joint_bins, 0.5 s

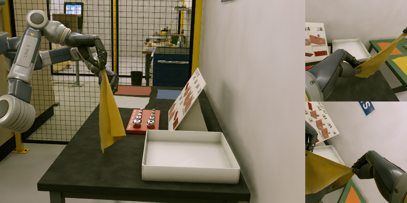R joints 30 85 -34 105 42 -101 13, 543 -161 377, 50 -14 -85, 82 39 42, 0, tips 16 45 123, 22 53 127, 5 47 125, -12 47 122, -28 49 110. L joints 40 98 -81 102 76 -47 87, 530 -9 243, 0 -69 -72, -100 -1 0, 0, tips 18 -39 126, 26 -52 126, 7 -50 126, -10 -41 62, -22 -40 56. Torso joints 542. Base. Camera 771 -1197 554, -5 96 -27, 100 6 2

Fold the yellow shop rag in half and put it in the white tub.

129 129 130 126 129 128 126 0 128 128 128 128 128 128 128 128 128 128 128 128 128 128 128 128 128 128 128 128 128 128 1 128 128 128 128 128 128 128 128 128 128 128 128 128 128 128 128 128 128 128
